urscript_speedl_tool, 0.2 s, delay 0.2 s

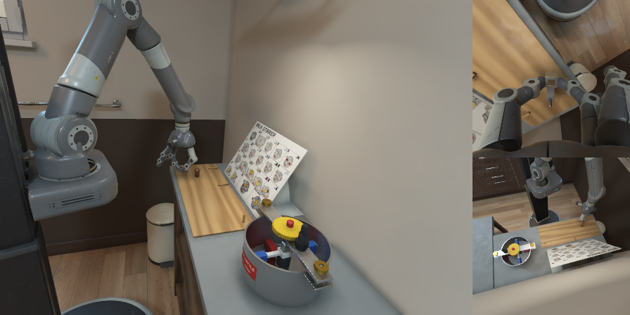R -206 465 1053, 0 100 0, -92 0 38, 18, tips 0 -21 175, 30 104 172, 0 20 178, -30 106 171. Camera 525, 3 36 93, 100 -9 0

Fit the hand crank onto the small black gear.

speedl(in_tool([0.130, -0.204, -0.101, -0.01, -0.01, 0.46]), a=5)
rq_move(250)
set_thumb([0.000, 0.000, 0.000])
set_index([0.000, -0.022, 0.012])
set_middle([0.000, 0.000, 0.000])
set_ring([0.000, 0.000, 0.000])
